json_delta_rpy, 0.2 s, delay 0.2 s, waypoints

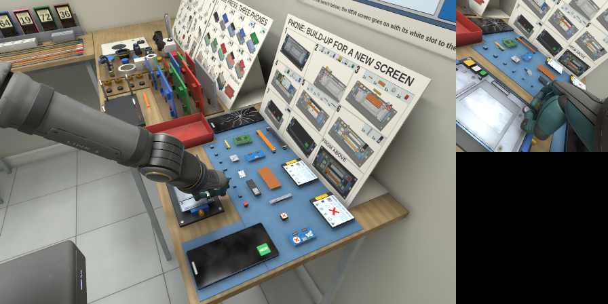R 462 175 21, -14 20 -97, 99 0 -14, 4, tips 14 27 90, 15 52 91, 6 36 60. Base. Camera 366 -216 508, 26 70 -66, 92 -39 -5

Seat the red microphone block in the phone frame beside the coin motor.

{"arm": {"position": {"x": -0.3, "y": -1.7, "z": 7.8}, "rotation": {"roll": -4.3, "pitch": -2.8, "yaw": 0.6}, "grip": 0.06, "thumb": {"thumb_x": 0.1, "thumb_y": 0.3, "thumb_z": 0.1}, "index": {"index_x": -0.4, "index_y": 0.1, "index_z": -0.1}, "middle": {"middle_x": 0.0, "middle_y": 0.0, "middle_z": 2.6}}, "base": {"forward": 0.2, "left": -0.1, "turn_left": 0.0}}
